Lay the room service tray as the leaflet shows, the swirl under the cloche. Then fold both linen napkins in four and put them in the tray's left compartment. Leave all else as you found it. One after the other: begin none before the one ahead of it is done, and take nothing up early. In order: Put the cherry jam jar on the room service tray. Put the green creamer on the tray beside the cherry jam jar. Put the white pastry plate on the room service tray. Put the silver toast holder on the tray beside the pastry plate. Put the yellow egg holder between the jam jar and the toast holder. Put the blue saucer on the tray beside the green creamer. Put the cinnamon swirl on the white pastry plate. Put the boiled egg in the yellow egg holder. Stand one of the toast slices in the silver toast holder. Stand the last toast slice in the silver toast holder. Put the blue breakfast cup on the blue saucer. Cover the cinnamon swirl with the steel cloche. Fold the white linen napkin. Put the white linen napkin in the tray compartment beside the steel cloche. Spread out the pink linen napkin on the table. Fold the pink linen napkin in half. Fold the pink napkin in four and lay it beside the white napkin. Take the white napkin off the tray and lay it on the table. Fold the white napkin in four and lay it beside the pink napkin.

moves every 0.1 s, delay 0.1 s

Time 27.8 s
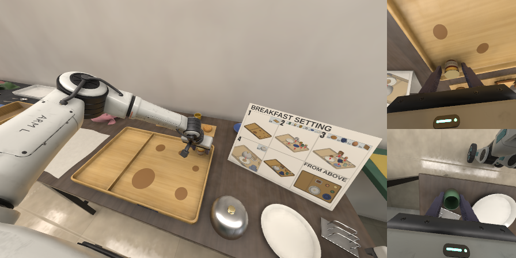C540 R614633253500600500404500528047e626560179 L510632363516591539407501538064e437532318 E517540

L499478496
L498468495
L496463493
L487462492499498500500
L477466491497497501500
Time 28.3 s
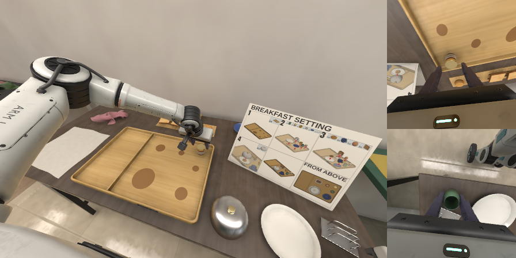C540 R613633253500600500404500528047e626560179 L507615360516591539407501537064e430522316 E517540

L466476491496495501500
L459485491495494501500
L455490491494494501500e463491486
L454491491494494501500
L454491491495493501500
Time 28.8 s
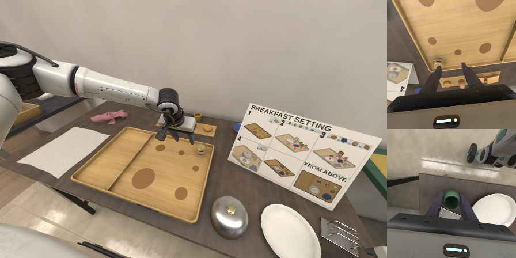C540 R614633253500600500404500528047e626560179 L485605354512594532404503527064e411516308 E517540

L454491491495493501500
L454491491494493501500
L454491491494494501500
L454491491494494502500e468510478
L454491491494493502500e471512478
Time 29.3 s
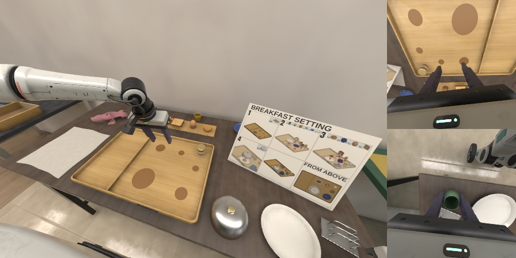C540 R614633253500600500404500528047e626560179 L460600349507597524401504515064e391519296 E517540

L455490491495493501500
L455490491495494501500
L455491491494494502500
L454491492494493502500
L454490492495493501500
